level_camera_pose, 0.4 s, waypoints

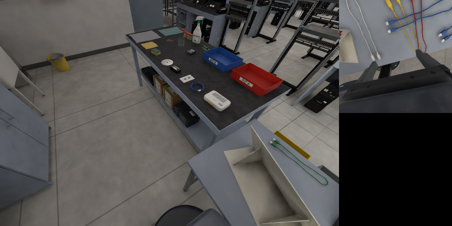R 563 564 -289, 0 100 0, 50 0 -87, 110. Base. Head 60 50. Camera 746, 0 77 64, 100 0 0
R641641178500600500550500413110 B500500500 E500500

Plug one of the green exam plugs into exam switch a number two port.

B506539500
